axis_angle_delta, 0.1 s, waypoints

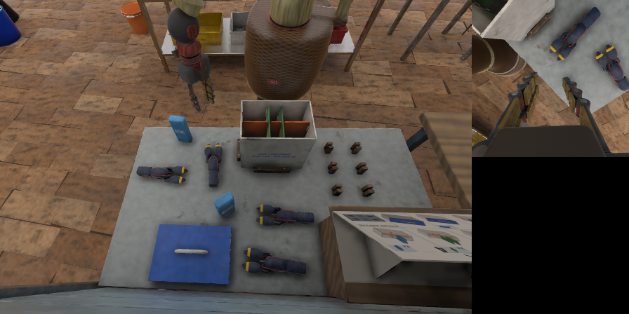R 466 -214 230, 0 1 -100, 92 -38 -1, 46. Base. Camera 951 100 821, -44 -18 -88, -32 95 -4

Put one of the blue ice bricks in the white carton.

position: 2.1 -8.7 -2.7; rotation: -0.02 0.00 1.00 19.1
base: 0.0 0.0 0.0
